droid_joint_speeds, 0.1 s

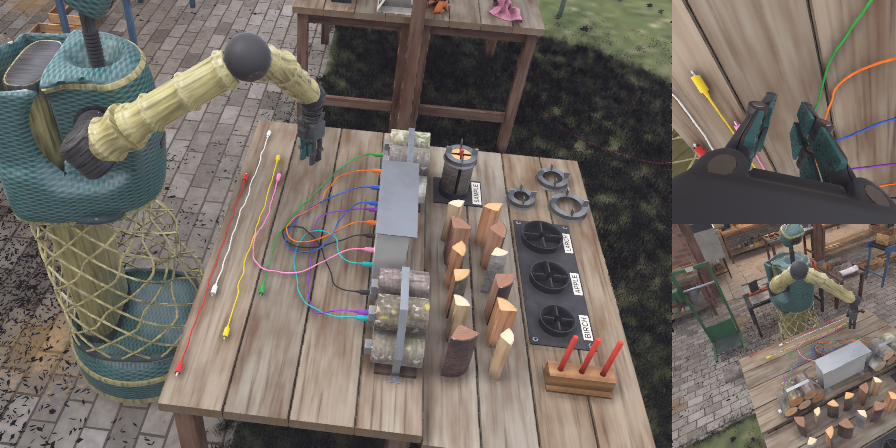R joints 127 1 45 103 -52 -47 22, 651 136 91, 0 0 -100, 75 -66 0, 30. Torso joints 635. Base. Camera 710 -1628 1405, 2 74 -68, 100 2 5

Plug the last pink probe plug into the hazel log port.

[0.11, 0.26, 0.05, 0.57, -0.30, 0.12, -0.79, 0.73, -0.017, 0.000, 0.000, 0.00]
